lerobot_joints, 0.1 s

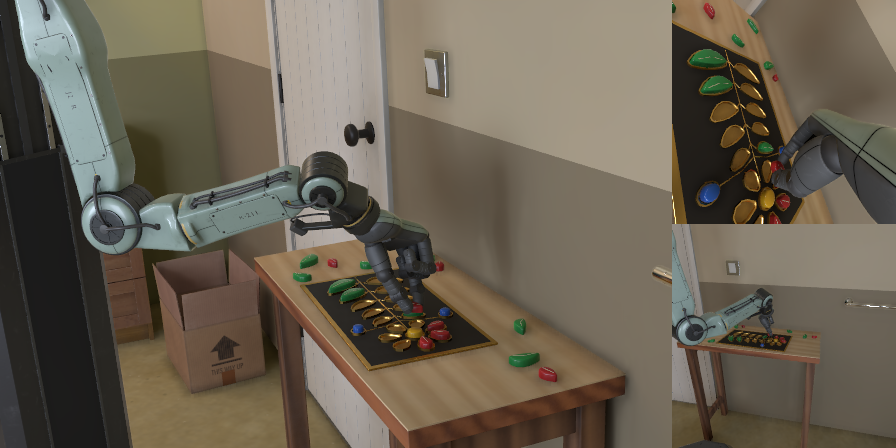R joints -26 2 104 25 -72 -69, 495 297 52, 34 0 -94, 4 100 1, 3, tips 19 41 149, 21 73 151, 8 54 76, -13 51 68. Torso joints 726. Base. Camera 1218 -773 575, -60 74 -29, 79 61 -7
{"j1.pos": -26.5, "j2.pos": 2.2, "j3.pos": 103.7, "j4.pos": 25.1, "j5.pos": -72.2, "j6.pos": -68.6, "grip.pos": 3, "thumb_x.pos": 19.2, "thumb_y.pos": 40.7, "thumb_z.pos": 149.0, "index_x.pos": 20.9, "index_y.pos": 72.9, "index_z.pos": 150.9, "middle_x.pos": 8.5, "middle_y.pos": 53.6, "middle_z.pos": 75.9, "ring_x.pos": -13.3, "ring_y.pos": 50.7, "ring_z.pos": 67.6, "t1.pos": 726.2, "forward.pos": 0.0, "left.pos": 0.0, "turn_left.pos": 0.0}

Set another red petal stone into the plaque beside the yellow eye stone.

{"j1.pos": -26.2, "j2.pos": -2.0, "j3.pos": 107.1, "j4.pos": 21.9, "j5.pos": -69.2, "j6.pos": -63.6, "grip.pos": 0, "thumb_x.pos": 20.2, "thumb_y.pos": 49.8, "thumb_z.pos": 146.8, "index_x.pos": 22.7, "index_y.pos": 64.3, "index_z.pos": 147.6, "middle_x.pos": 8.4, "middle_y.pos": 53.6, "middle_z.pos": 75.8, "ring_x.pos": -13.2, "ring_y.pos": 50.8, "ring_z.pos": 67.5, "t1.pos": 726.2, "forward.pos": 0.1, "left.pos": 0.0, "turn_left.pos": 0.0}
